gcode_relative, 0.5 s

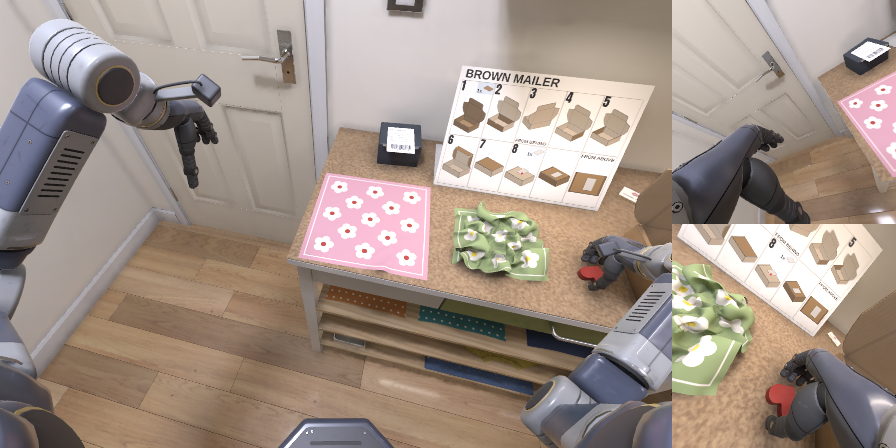R 453 -561 819, 1 0 -100, 94 -33 1, 58, tips 15 10 125, 21 83 125, 4 84 125, -13 84 122, -28 86 110. L 543 235 1061, 0 0 -100, -100 0 0, 96, tips 15 12 123, 21 -106 124, 4 -106 125, -13 -107 122, -28 -104 102. Base. Head 0 51. Camera 109 -1 1414, 63 0 -78, 0 -100 0

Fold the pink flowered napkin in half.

T1 G91 G1 X-6.6 Y11.7 Z59.2
